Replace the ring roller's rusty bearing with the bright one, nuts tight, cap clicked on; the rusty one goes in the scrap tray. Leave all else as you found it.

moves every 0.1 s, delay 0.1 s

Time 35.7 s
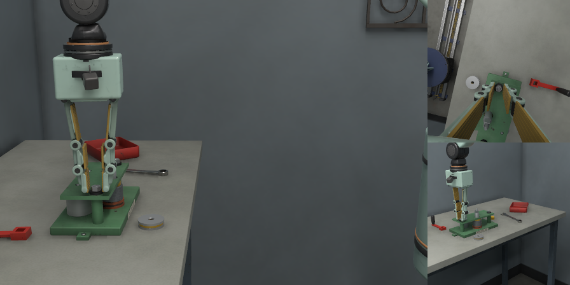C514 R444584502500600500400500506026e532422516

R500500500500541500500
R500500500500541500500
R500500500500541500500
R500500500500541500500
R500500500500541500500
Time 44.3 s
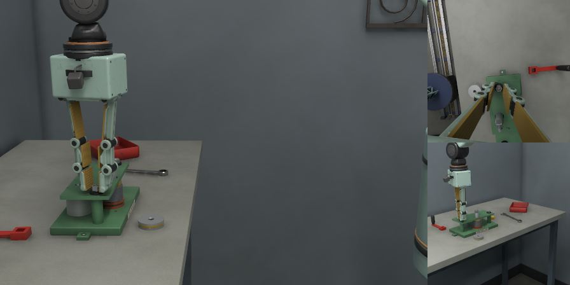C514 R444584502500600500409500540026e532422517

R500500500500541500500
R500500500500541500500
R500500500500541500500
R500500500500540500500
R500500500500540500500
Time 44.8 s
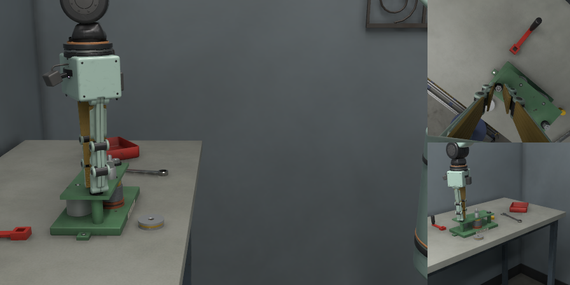C514 R444584502500600500464500593026e532422517

R500500500500541500500
R500500500500541500500
R500500500500541500500
R500500500500541500500
R500500500500541500500
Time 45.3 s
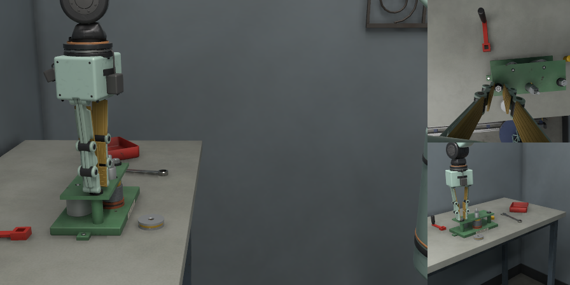C514 R444584502500600500539500592026e532422516

R500500500500541500500
R500500500500541500500
R500500500500541500500
R500500500500541500500
R500500500500541500500
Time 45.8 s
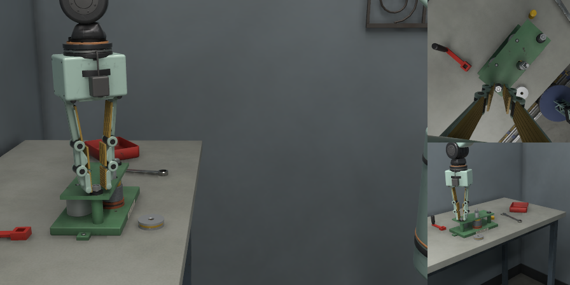C514 R444583502500600500593500538026e532422516

R500500500500541500500
R500500500500541500500
R500500500500540500500
R500500500500540500484
R500500500500527500500
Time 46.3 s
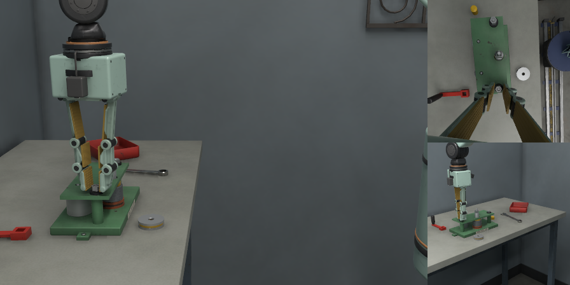C514 R444584502500600500593500462026e532422517

R500500500500511500500
hold
hold
hold
R500500500500498500500
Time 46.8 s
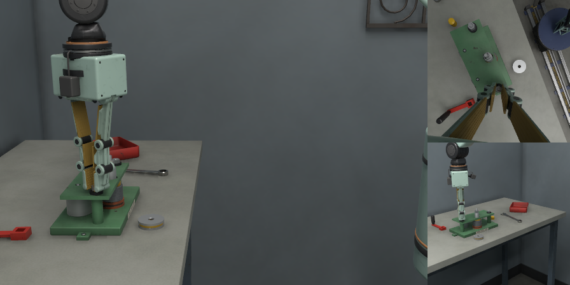C514 R444584502500600500585500447016e532422517

R500500500500485500500
R500500500500469500500
R500500500500461500500
R500500500500460500500
R500500500500459500500
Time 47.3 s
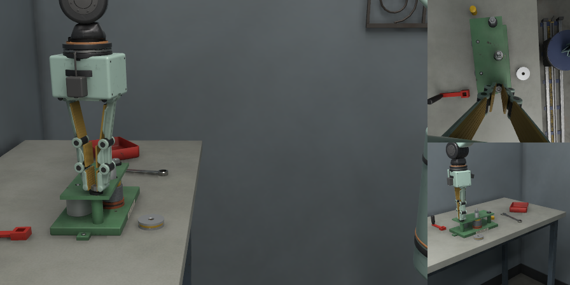C514 R444584502500600500600500490016e532422516

R500500500500459500500
R500500500500459500500
R500500500500459500500
R500500500500459500500
R501500500500459500500
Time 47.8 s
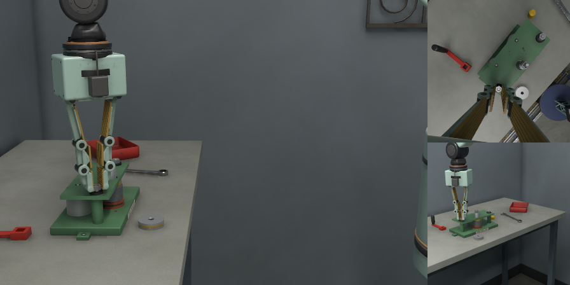C514 R443583502500600500578500563016e532422516

R501500500500459500500
R501500500500459500500
R501500500500459499500
R501500500500459500500
R501500500500459500500
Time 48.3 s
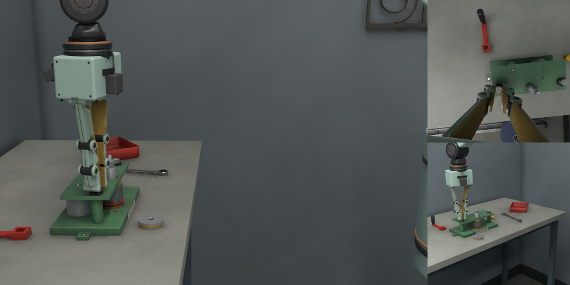C514 R443583502500600500511500599016e532422516

R501500501500459500500
R501500501501459499500
R501500501501460500500
R501500501501459500500
R501500501500459499500
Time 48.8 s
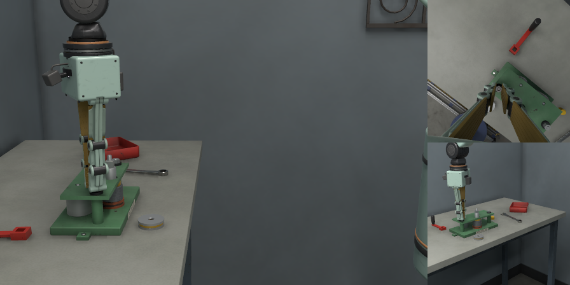C514 R443583502499600500438500579016e532422516

R501500501500459499500
R501500501501459500500
R501500501501459500500
R500500501500459500500
R500500501500459500500
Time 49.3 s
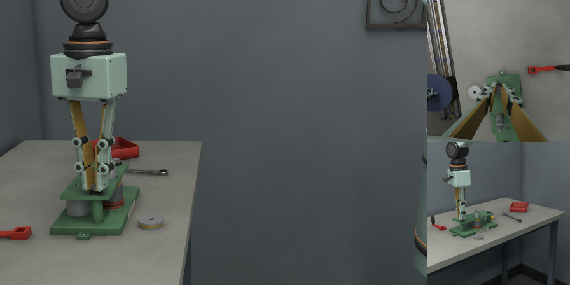C514 R444583502500600500401500512016e532422517

R500500501500459500500
R500500501501459500500
R500500501501459500500
R500500501500460500500
R500500501500459500500
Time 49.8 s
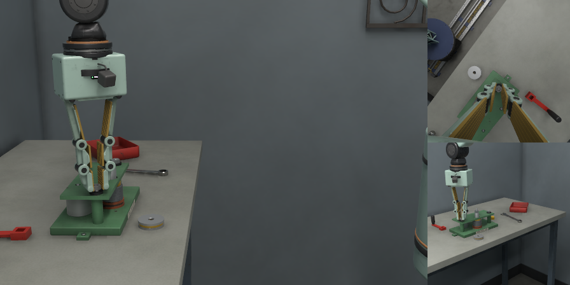C514 R444583502500600500421500439016e532422517

R499500501500459501500
R499500501501459501500
R499500501500459500500
R499500501500464500510
R499500501500480501500
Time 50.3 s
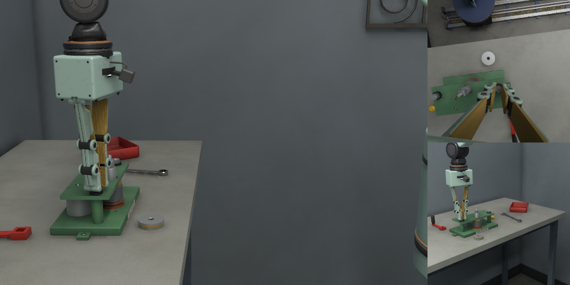C514 R444583502501600499486499401016e532422517

R499500500501494501500
R500500500
R500500500500506500500
R500500500500521500500
R500500500500535500500
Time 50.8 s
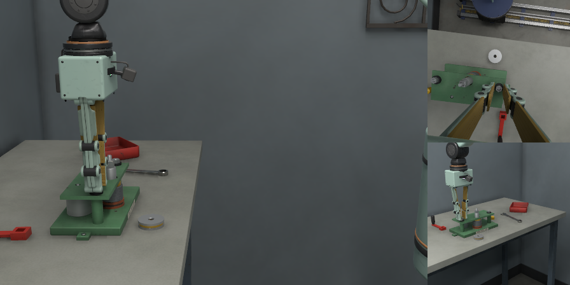C514 R443583502500600500484500401026e532422517

R500500499500541500500
R500500500500541500500
R500500500500541500500
R500500500500541500500
R500500500500541500500
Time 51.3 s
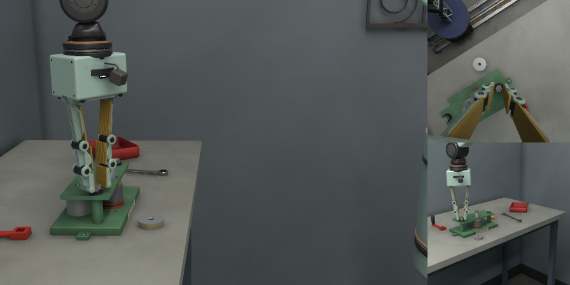C514 R443583502500600500424500435026e532422517

R500500500500541500500
R500500500500541500500
R500500500500541500500
R500500500500541500500
R500500500500541500500
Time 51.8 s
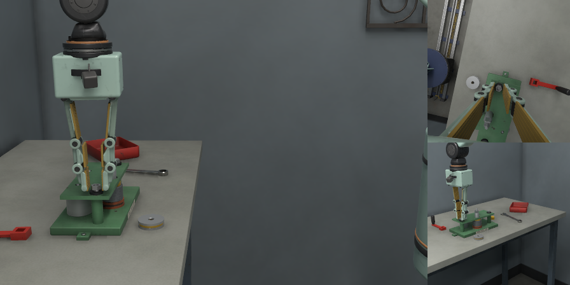C514 R443583502500600500400500507026e532422517

R500500500500541500500
R500500500500541500500
R500500500500541500500
R500500500500541500500
R500500500500541500500
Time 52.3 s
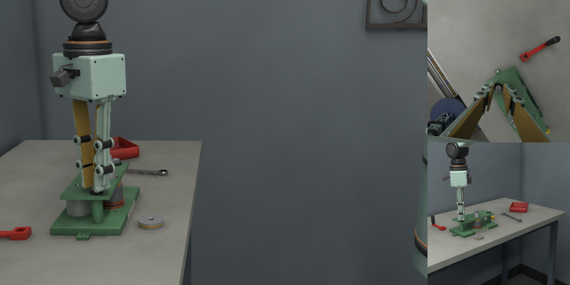C514 R443583502500600500434500575026e532422517

R500500500500541500500
R500500500500541500500
R500500500500541500500
R500500500500541500500
R500500500500541500500
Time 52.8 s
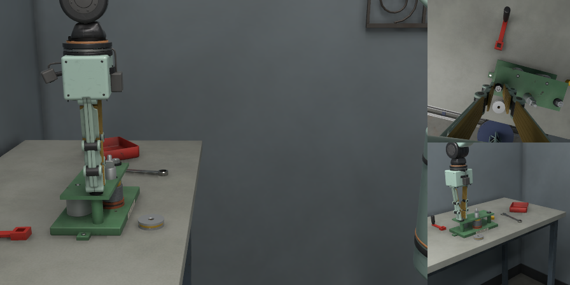C514 R443583502500600500506500600026e532422516

R500500500500541500500
R500500500500541500500
R500500500500541500500
R500500500500541500500
R500500500500541500500
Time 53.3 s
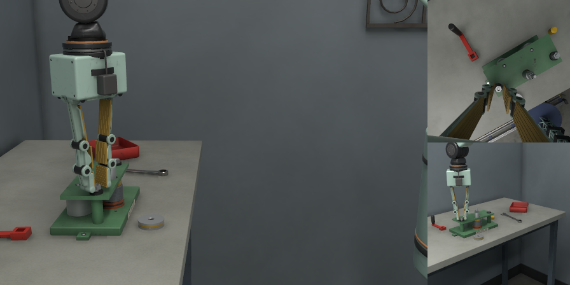C514 R443583502500600500575500566026e532422516

R500500500500541500500
R500500500500540500500
R500500500500540500500
R500500500500541500500
R500500500500541500500
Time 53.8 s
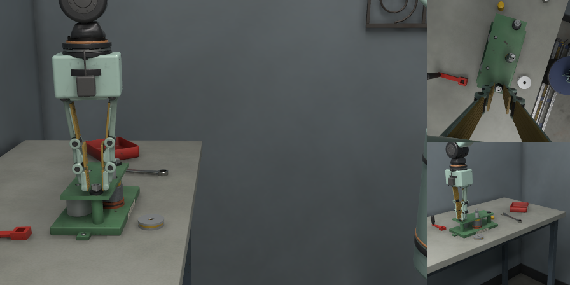C514 R443583502500600500600500495026e532422517

R500500500500541500500
R500500500500530500500
R500500500500514500500
hold
hold
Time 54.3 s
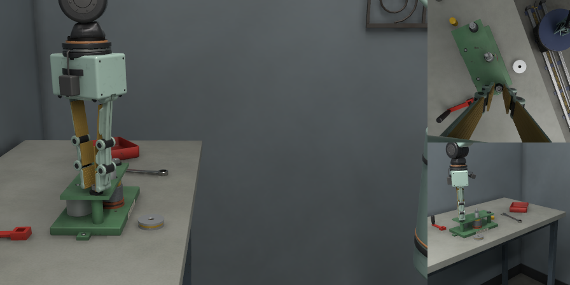C514 R443583502500600500584500446026e532422517

R500500500500499500484
hold
hold
hold
R500500500
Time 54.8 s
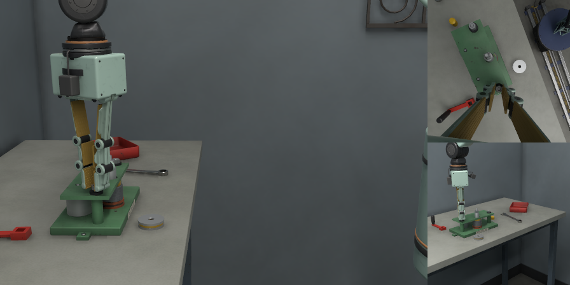C514 R444583502501600500585500447016e532422517

hold
R500500500500496500500
R500500500500481500500
R500500500500466500500
R500500500500460500500
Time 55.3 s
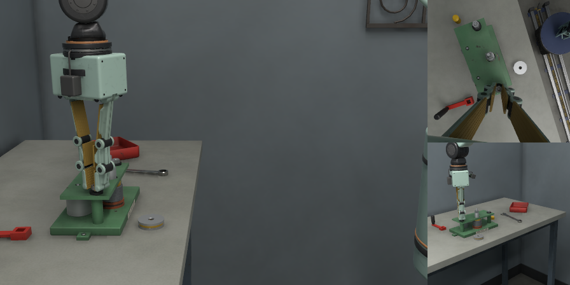C514 R444583502500600500594500465016e532422517

R500500500500459500500
R500500500500459500500
R500500500500459500500
R500500500500459500500
R500500500500459500500
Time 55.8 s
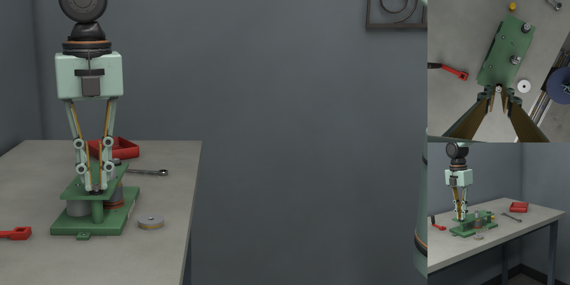C514 R443583502500600500591500541016e532422516

R500500500500459500500
R501500500500459500500
R501500500500459500500
R501500500500459500500
R501500500500459500500
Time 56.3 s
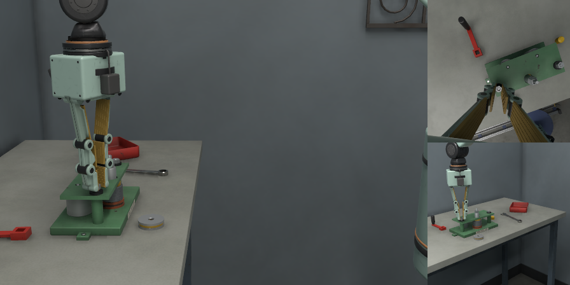C514 R443583502500600500529500596016e532422516

R501500500500459500500
R501500500500459500500
R501500501500459500500
R501500501500459500500
R501500501500459499500
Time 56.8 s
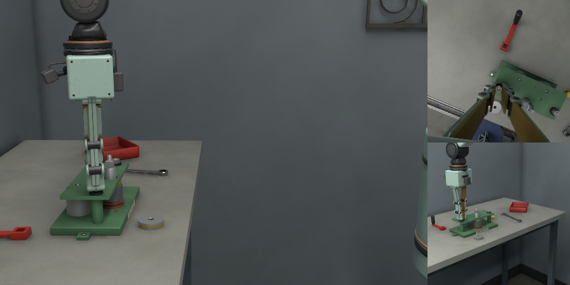C514 R443583502499600500460500592016e532422517

R501500501501459499500
R501500501501459500500
R501500501500459500500
R500500501500460500500
R500500501500460500500
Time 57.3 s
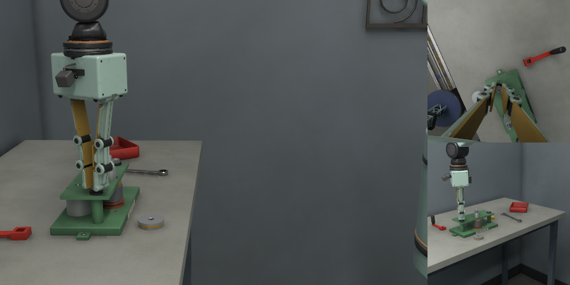C514 R443583502500600499407500537016e532422517

R500500501501459500500
R500500501501459500500
R500500501500459500500
R500500501500459500500
R500500501500459500500
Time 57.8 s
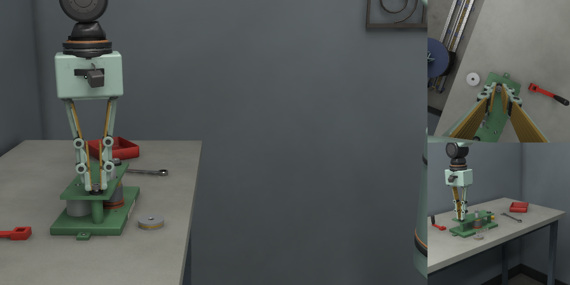C514 R444583502500600499408500462016e532422517

R500500501500459501500
R500500501500459501500
R500500501501459500500
R499500501501459500500
R499500501500459500500
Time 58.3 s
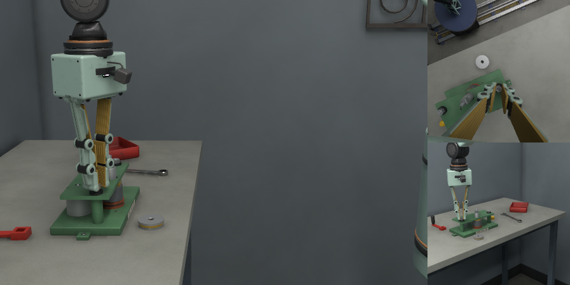C514 R444583502500600500461500408016e532422517

R499500501500468501510
R499500501500485500500
hold
hold
hold
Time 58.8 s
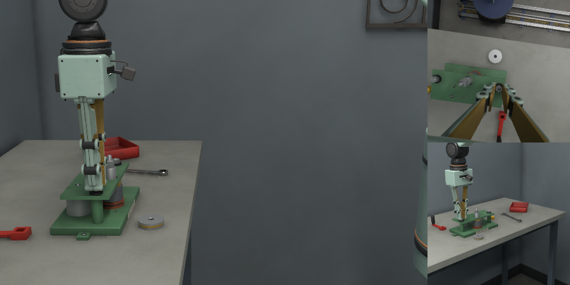C514 R443583502501600500497500400026e532422517

hold
R500500499500509500500
R501500499500526500500
R500500500500538500500
R500500500500541500500
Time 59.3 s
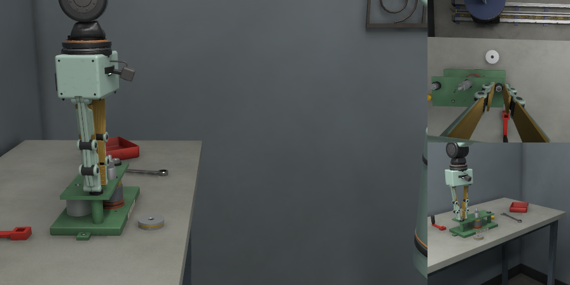C514 R444583502500600500472500404026e532422517

R500500500500541500500
R500500500501541500500
R500500500501541500500
R500500500500541500500
R500500500500541500500
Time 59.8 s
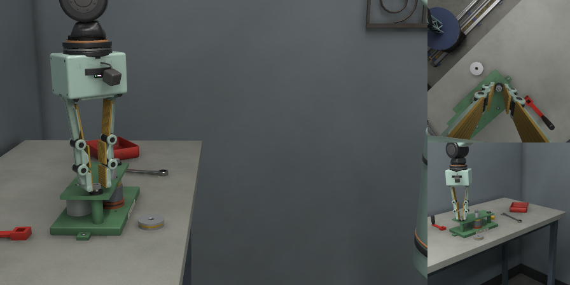C514 R444583502500600500412500452026e532422517

R500500500500541500500
R500501500500541500500
R500500500500541500500
R500500500500541500500
R500500500500541500500
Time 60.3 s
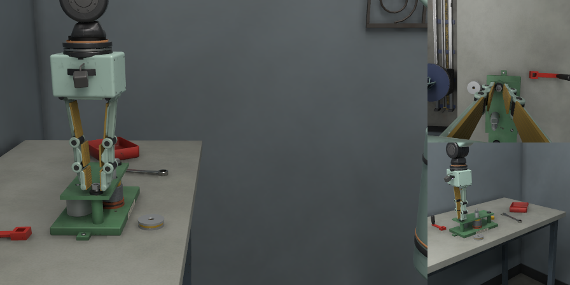C514 R443583502500600500406500535026e532422517

R500500500500541500500
R500500500500541500500
R500500500500541500500
R500500500500541500500
R500500500500541500500
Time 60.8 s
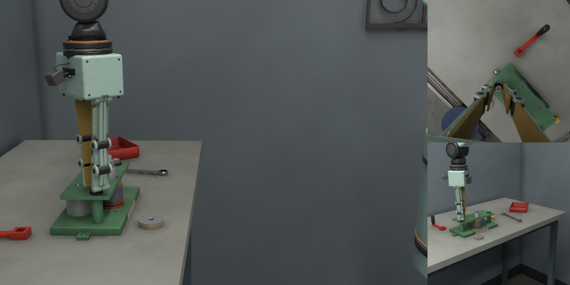C514 R444583502500600500451500587026e532422517

R500500500500540500500
R500500500500541500500
R500500500500541500500
R500500500500541500500
R500500500500541500500
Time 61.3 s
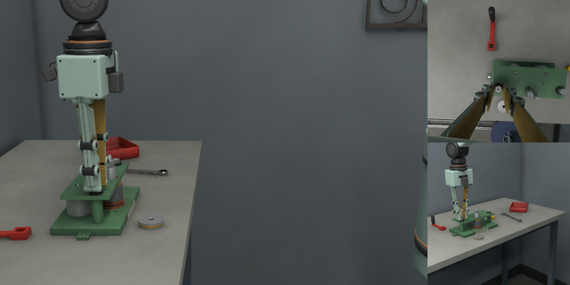C514 R444583502500600500526500597026e532422517

R500500500500541500500
R500500500500540500500
R500500500500541500500
R500500500500541500500
R500500500500541500500
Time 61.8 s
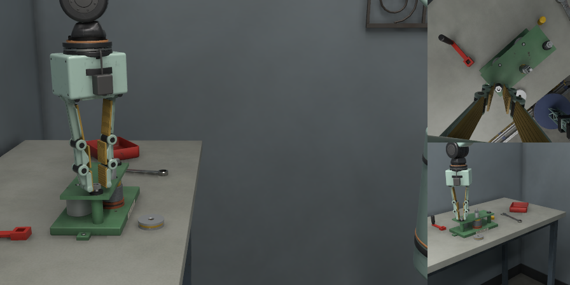C514 R443583502500600500586500550026e532422517

R500500500500541500500
R500500500500541500500
R500500500500541500500
R500500500500541500500
R500500500500539500484
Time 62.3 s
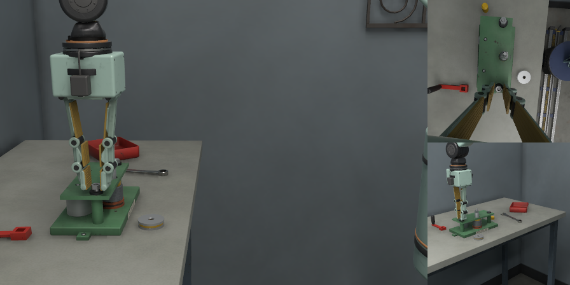C514 R443583502500600500595500468026e532422517

R500500500500525500500
R500500500500509500500
hold
R500500500500498500500
R500500500500484500500
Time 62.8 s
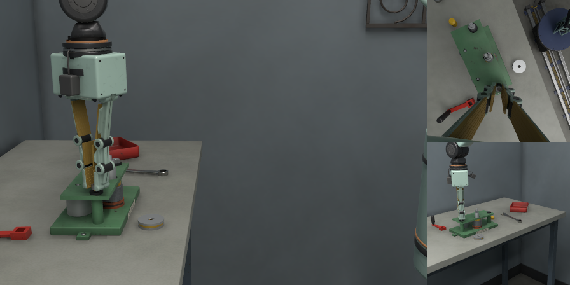C514 R444583502500600500585500447016e532422517

R500500500500468500500
R500500500500460500500
R500499500500460500500
R500499500500460500500
R500499500500460500500
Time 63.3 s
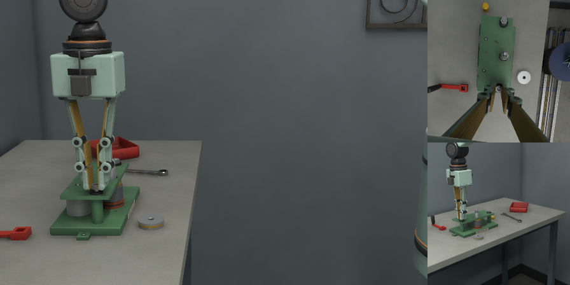C514 R444583502500600500600500506016e532422517

R500499500500460500500
R500499500500459500500
R500499500500459500500
R500499500500459500500
R501499500500460500500
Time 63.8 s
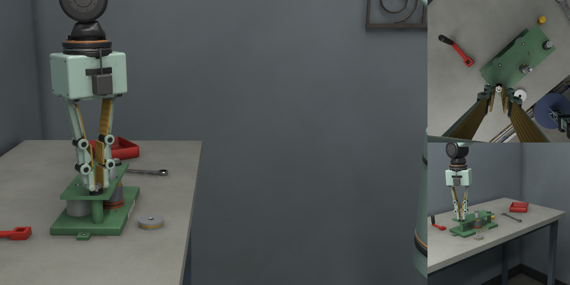C514 R443583502500600500567500574016e532422516

R501499500500460500500
R501499500500460500500
R501498500500460500500
R501498500500460500500
R501498501500459500500
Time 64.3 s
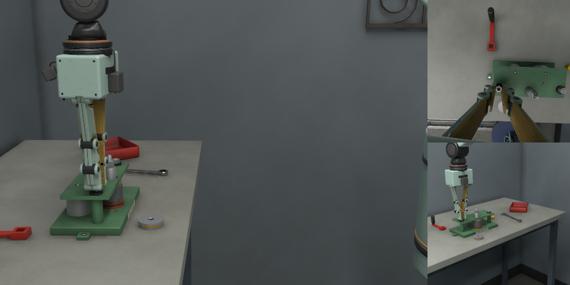C514 R443583502500600500497500600016e533422517

R501498501500459500500
R501498501501460500500
R501498501501460500500
R501498501500459500500
R500498501500460499500
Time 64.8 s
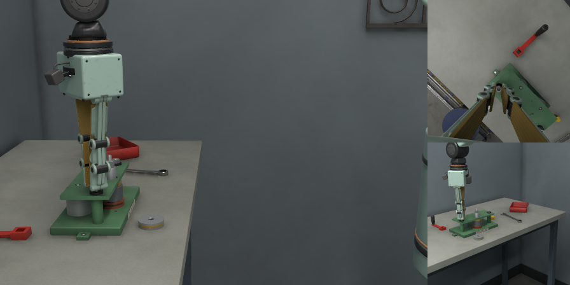C514 R443583502499600500428500570016e533421517

R500498501501460500500
R500498501501460500500
R500498501500459501500
R500497501500459500500
R500497501501460500500
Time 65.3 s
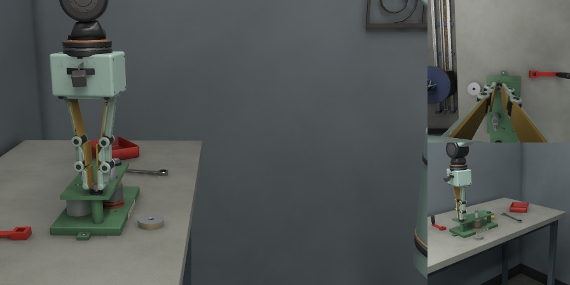C514 R444583502500600499400500492016e532422517

R500497501501460500500
R500497501500460501500
R500497501500460500500
R500497501500460500500
R499500500500459500500
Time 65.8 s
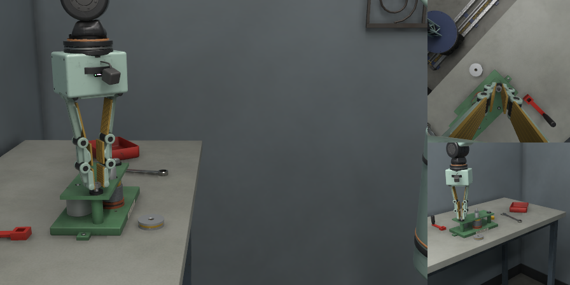C514 R444582502500600500433500425016e533421517

R500500500500462500500
R500500500500477500500
R500500500500492500500
hold
hold
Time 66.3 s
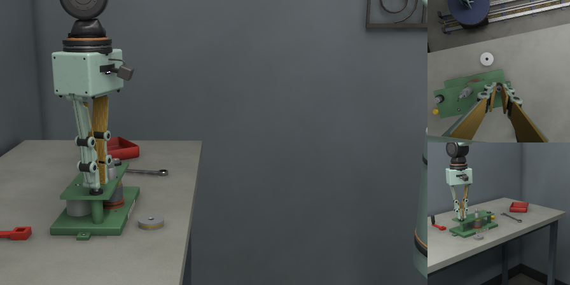C514 R443582502500600500465500406016e533421517

R500493500
R501484500500502500500
R502475498500509500500
R503473495500518500500
R506485492500528499500
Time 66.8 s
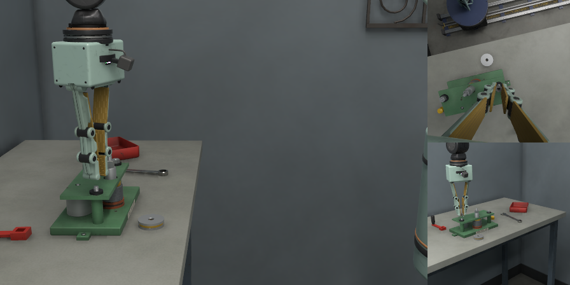C514 R444574502499600499456499410016e537416517

R507500490500535499500
R507509489500538499500
R508510489500538499500
R508509489500538500500
R507509489500538500500
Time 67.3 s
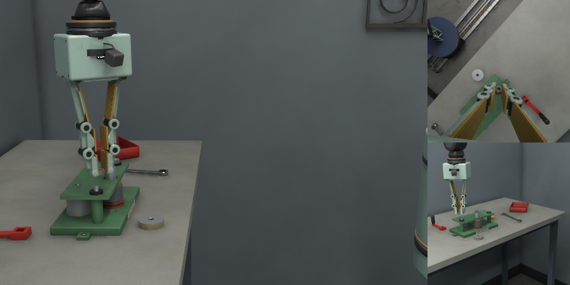C514 R448575496500600500410500457016e538416513

R507508489500538500500
R508509489500539500500
R508509489500539500500
R507509489500538500500
R507509489499538500500
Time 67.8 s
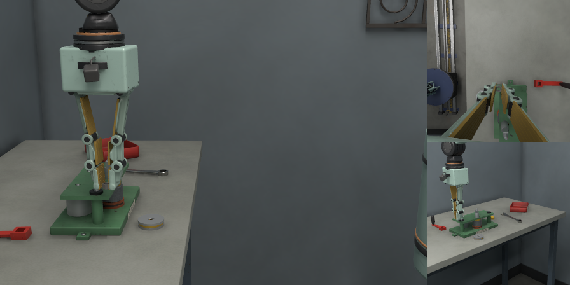C514 R452580489500600500406500535016e538417509

R508509489499538500500
R508509489500538500500
R507511489500538500500
R507513490500538500500
R507524491499535500500
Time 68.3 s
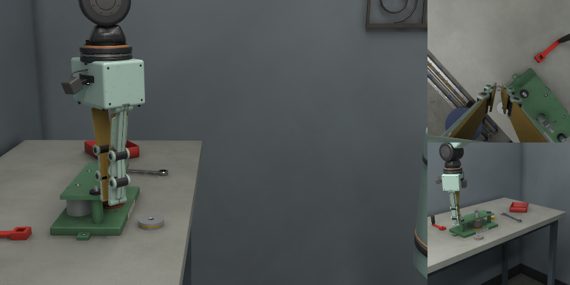C514 R456586484500600501453499588016e538419505

R506537491499531500500
R503541494499520500500
R502534498500509500500
R501522500500503501500
R500514500
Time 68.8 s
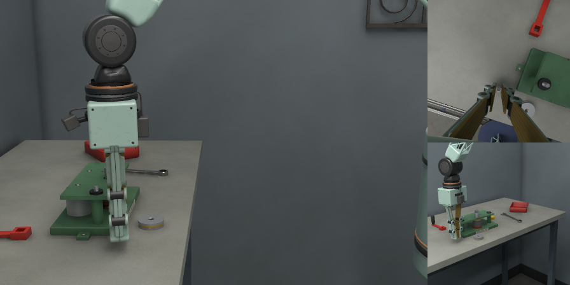C514 R458603481501600500484500599016e530428501

R500505500
R500502500500500500513
hold
hold
hold
